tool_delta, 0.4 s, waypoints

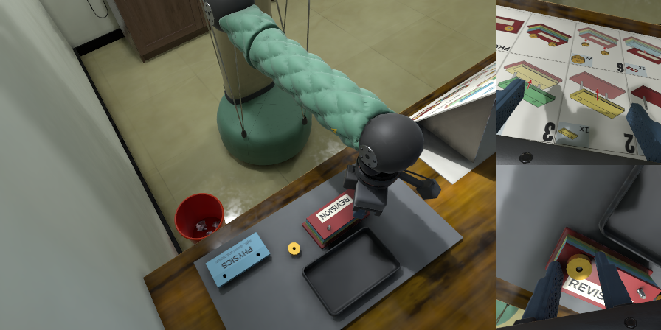R 169 586 267, 0 100 0, -27 0 -96, 35. L 530 409 556, 0 100 0, 86 0 50, 110. Base. Camera 654, -9 84 54, 99 10 0

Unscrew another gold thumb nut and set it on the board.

R499501500500500500481 L500499500 B500500500
